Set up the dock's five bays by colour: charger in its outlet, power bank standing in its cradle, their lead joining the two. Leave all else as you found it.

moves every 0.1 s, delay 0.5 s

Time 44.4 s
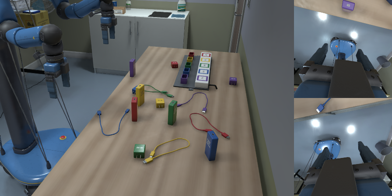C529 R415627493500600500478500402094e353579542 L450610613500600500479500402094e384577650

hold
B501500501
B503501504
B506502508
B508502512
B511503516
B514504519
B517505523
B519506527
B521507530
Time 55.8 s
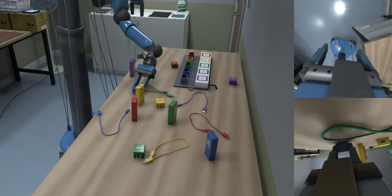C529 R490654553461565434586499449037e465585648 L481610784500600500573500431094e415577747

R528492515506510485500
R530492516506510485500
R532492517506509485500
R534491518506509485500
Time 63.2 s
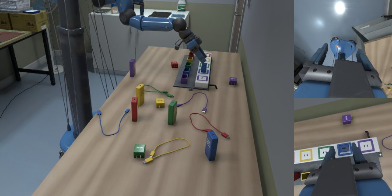C529 R581628601561577483478496402055e474584646 L481610784500600500573500431094e415577747

R521456504492492506500
R521456504493493506500
R521457504493493505500
R521458505493493505500
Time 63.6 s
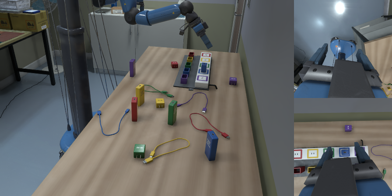C529 R587611602557580482489485402072e481583644 L481610785500600500573500431094e415577747

R521458505493493506500
R521456505493493505500
R521456505493493505500
R520457505493493505500
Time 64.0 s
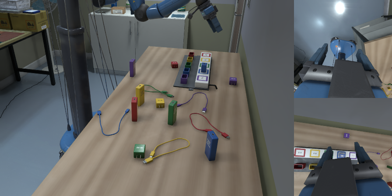C529 R597589604552583478504472404072e499576640 L481610784500600500573500431094e415577747

R520456505492493505500
R520456504492493505500
R520457504493493505500
R518461504494494505500
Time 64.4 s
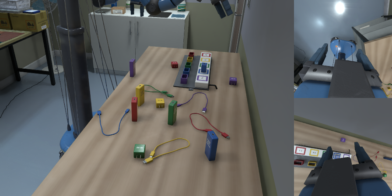C529 R607570607547584474517463409072e515566639 L481610784500600500573500431094e415577747

R515466504495495504500
R511476503496496503500
R506486502
R502493500499499500500
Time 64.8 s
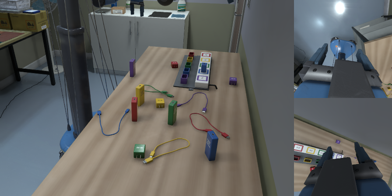C529 R616551609544585469530454416072e530552639 L481610785500600500573500431094e415577747

hold
hold
hold
R500500500
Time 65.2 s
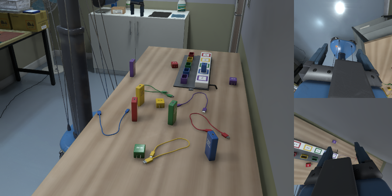C529 R621540610541585467537451421072e537542640 L481610785500600500573500431094e415577747

R500502500 L500502500
R500505500e500505500 L500505500e500505500
R499508500e501509500 L499509500e500510500
R499511500e501512500 L499512500e500514500
R500515500e501515500 L500514500e500516500
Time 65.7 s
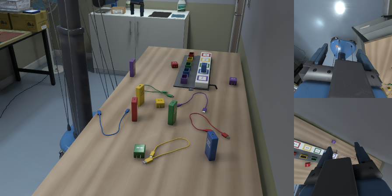C529 R621539610542585467537451421072e537542640 L481610784500600500573500431094e415577747

R500519500e500518500 L500518500e500519500
R500522500e500521501 L500521500e500520500
R500524500e499522501 L500524500e499521499
R500524500e499522501 L500524500e499521499
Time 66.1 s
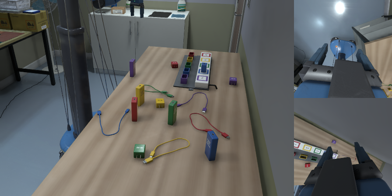C529 R621543610542585467537451421072e537546640 L481614785500600500573500431094e415581747

R500521500e500520500 L500521500e500520500
R499520500e500520500 L500520500e500520500
R499520500e500520500 L500520500e500520500
R500518500e501519500 L499519500e500520500
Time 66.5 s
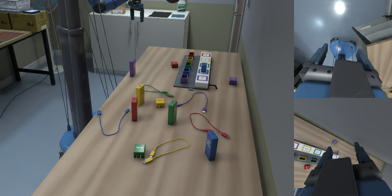C529 R621553610542585467537451421072e536555640 L481624785500600500573500431094e415590747

R500518500e501519500 L499519500e500520500
R499520500e500520500 L500520500e500520500
R499520500e500520500 L500519500e500520500
R500520500e500520500 L500520500e500520500
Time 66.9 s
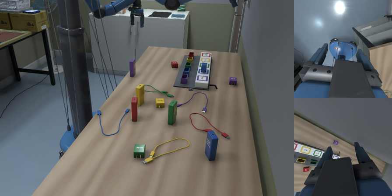C529 R621561610542585467537451421072e536562640 L482632785500600500573500431094e415596747

R500519500e500519500 L500520500e500520500
R500519500e500519500 L500519500e500520500
R500518500e501519500 L500518500e500520500
R499520500e500520500 L500520500e500520500
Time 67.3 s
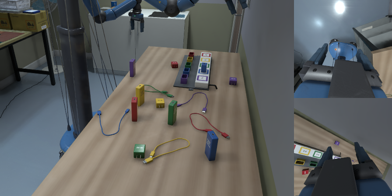C529 R621570610542585467537451421072e536571640 L481641785500600500573500431094e415605747

R499520500e500520500 L499520500e500520500
R500519500e500519500 L499519499e500520500
R500518500e501519500 L500518500e500520500
R500520500e500520500 L500520500e500520500
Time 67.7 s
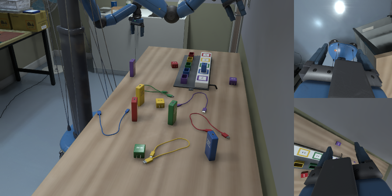C529 R621580610542585467537451421072e536582640 L481651785500600500573500431094e415616747

R500520500e500520500 L500520500e500520500
R499519500e500520500 L500519500e500520500
R499519500e500520500 L500519500e500520500
R500521499e500520500 L500521500e500520500
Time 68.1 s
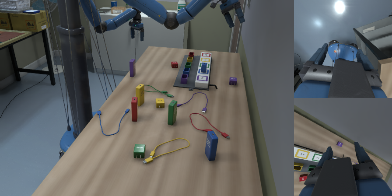C529 R621588610542585467537451421072e536588640 L481659784500600500573500431094e415623747

R500520499e500519500 L499520500e500520500
R500519500e501519500 L499519500e500520500
R500518500e501519500 L500519500e500520500
R499520500e500520500 L500520500e500520500
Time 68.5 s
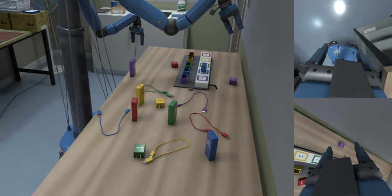C529 R621598610542585467537451421072e536600640 L482669785500600500573500431094e415634747

R499519500e500520500 L500519500e500520500
R500520500e500520500 L500520500e500520500
R500519500e501519500 L500519500e500520500
R500520500e500520500 L500519500e500520500
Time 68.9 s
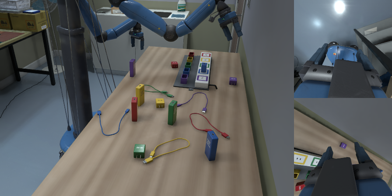C529 R621607610542585467537451421072e536608640 L481678785500600500573500431094e415643747

R500519500e500520500 L500519500e500520500
R499518500e501519500 L500519500e500520500
R499516500e502518500 L500516500e501520500
R500513500e502515500 L499513500e501518501
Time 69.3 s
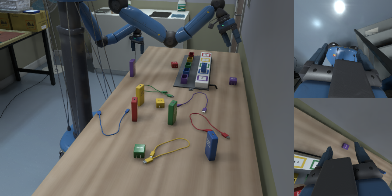C529 R621616610542585467537451421072e536617640 L481687785500600500573500431094e415652747

R500509500e502510500 L499509500e501513500
R500505500 L500505500e500507500
L500502500
hold
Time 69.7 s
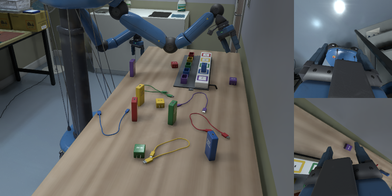C529 R621624610542585467537451421072e537626640 L481695785500600500573500431094e415661747

hold
hold
R500502498499499502500
R500503496497497504500
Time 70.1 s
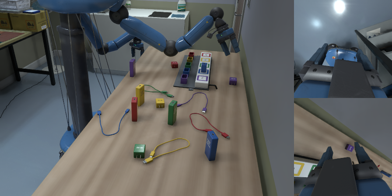C529 R621626610542585467537451421072e537629640 L481698785500600500573500431094e415665747

R500504494495495506500
R500506491494494508500
R500507489492492510500
R500508487491490512500
R500508486491490512500
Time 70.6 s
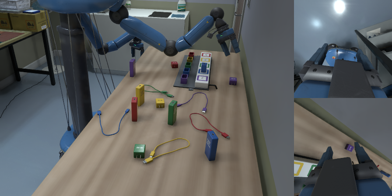C529 R621627609540585466540450423072e537628640 L481698785500600500573500431094e415665747

R500508486491490512500
R500508486490490512500
R501507486490490512500
R501507487491490513500
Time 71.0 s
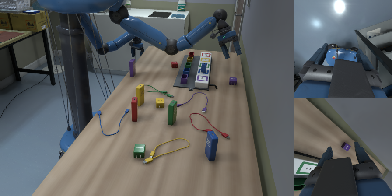C529 R622630605532586460557449435072e539626639 L481698785500600500573500431094e415665747

R500507487491490513500
R500507486490490512500
R501507486490490512500
R501507487491490512500
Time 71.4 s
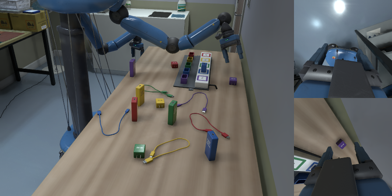C529 R622634598522585452575454452072e540623639 L481698785500600500573500431094e415665747

R502507487491490512500
R502508487491490512500
R502508487491490512500
R503507488490489512500
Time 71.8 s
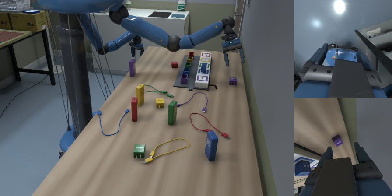C529 R622637592514581442589464471072e541621639 L481698785500600500573500431094e415665747

R504507489490490512500
R503508491492491511500
R503508493493492509500
R502506496495494507500
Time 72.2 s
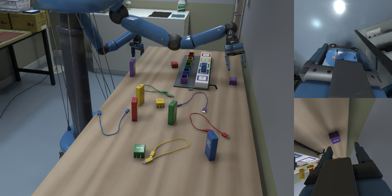C529 R623641586509574433597480490072e542619639 L481698785500600500573500431094e415665747

R501503498497497504500
R501501499
hold
R499500500500500500500
